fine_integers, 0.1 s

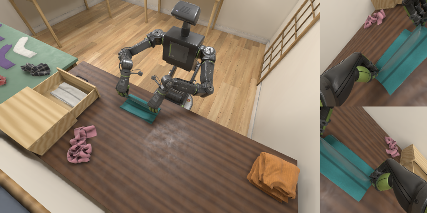R 601 -155 80, -5 0 -100, 99 15 -5, 0, tips 14 42 122, 22 48 125, 4 46 125, -13 47 121, -27 49 109. L 601 67 83, -3 1 -100, -96 28 4, 0, tips 16 -43 124, 23 -51 126, 5 -47 125, -12 -47 121, -28 -49 109. Base. Camera 1057 329 886, -51 -24 -83, -49 87 5
60096,-15452,7958,-20289,-23532,484,0,1419,4247,12213,2179,4795,12492,448,4626,12527,-1264,4705,12114,-2715,4912,10920,60098,6650,8266,18758,-24929,-447,0,1567,-4292,12415,2268,-5078,12586,452,-4662,12540,-1235,-4713,12141,-2774,-4930,10935,0,0,0

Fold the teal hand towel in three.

61847,-15498,6613,-19748,-23408,1367,0,2034,7648,10160,1778,2508,11253,514,3450,11824,-1264,4699,12115,-2722,4905,10920,61863,6704,6921,18486,-24540,-1387,0,1854,-7041,11071,1888,-3219,11722,517,-3872,12073,-1235,-4712,12143,-2769,-4927,10936,1,0,0
